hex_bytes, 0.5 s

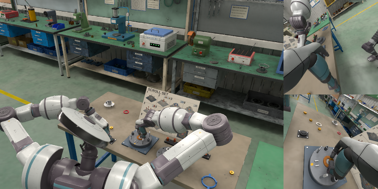R -6 1048 1266, 0 100 3, -39 -2 92, 2, tips 24 42 133, 27 73 136, 8 55 78. L -264 1004 1203, 0 100 0, -95 0 32, 85, tips 22 14 152, 22 -129 153, 8 -54 93. Base. Camera 1104, 0 50 87, 100 0 0

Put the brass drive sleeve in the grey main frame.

8057EA89180E7FE800FFF80080080080080080080080080080080080080080080048F800800800800800800800800800800800800
